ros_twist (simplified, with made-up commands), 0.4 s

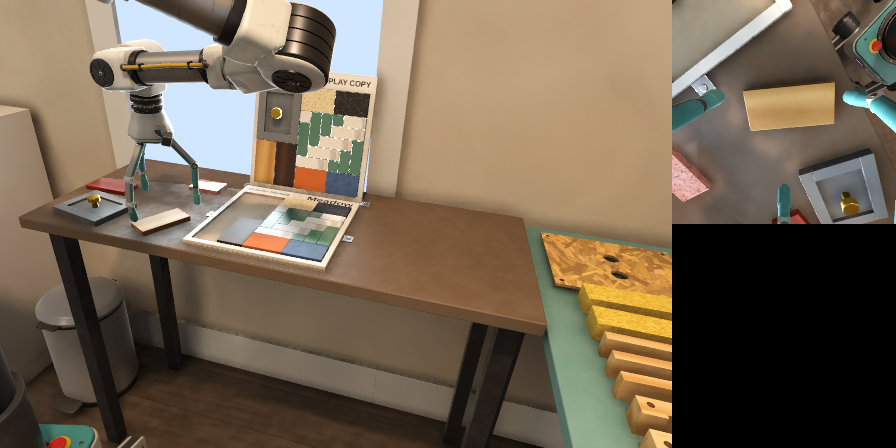R 367 -230 50, 6 4 -100, -18 98 3, 142, tips 0 -78 200, 67 39 200, -67 39 200. Base. Camera -523 -583 477, 88 -4 -47, -2 -100 5

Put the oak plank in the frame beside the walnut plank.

twist: {linear: {x: 0.012, y: 0.034, z: -0.014}, angular: {x: 0.07, y: -0.05, z: 0.18}}
gripper: {position: 0.143}
thumb: {thumb_x: 0.000, thumb_y: 0.000, thumb_z: 0.000}
index: {index_x: 0.000, index_y: 0.000, index_z: 0.000}
middle: {middle_x: 0.000, middle_y: 0.000, middle_z: 0.000}
cmd_vel: {linear: {x: 0.000, y: 0.000}, angular: {z: 0.000}}
